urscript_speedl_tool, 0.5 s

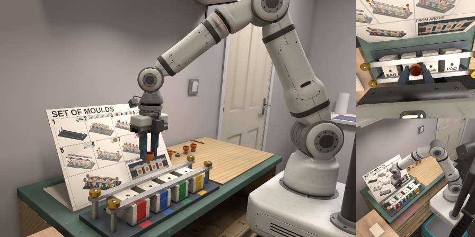R -73 258 764, 1 100 0, 66 -1 75, 31. Base. Camera 1286, 1 18 98, 100 -6 0

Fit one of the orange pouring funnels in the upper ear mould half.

speedl(in_tool([-0.071, -0.183, 0.066, 0.00, 0.01, -0.04]), a=5)
rq_move(189)
set_base([0.000, 0.000, 0.000])
